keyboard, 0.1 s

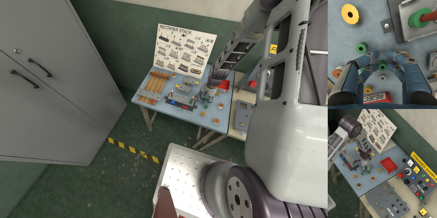R 277 661 439, 0 100 1, -78 0 63, 12, tips 18 -14 147, 18 14 147, -18 17 147, -18 -16 147. Camera 1502, 0 88 48, 100 0 0

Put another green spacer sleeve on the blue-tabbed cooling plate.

> r3 x9 thumb 0 4 -1 index 0 -6 -2 middle 0 -6 -2 ring 0 6 -2
